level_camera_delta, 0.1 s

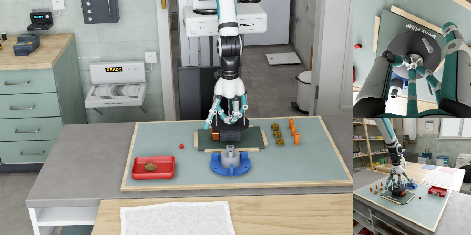R 138 748 1485, 0 100 0, 82 0 -57, 20, tips 0 -23 146, 90 -29 145, 10 12 144, -8 12 147, -100 -33 140. Base. Camera 849, -2 44 90, 100 6 0

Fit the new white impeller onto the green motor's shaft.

R500501500500500500485t500504498i505498497m501502500r501497497l497499497 B500500500
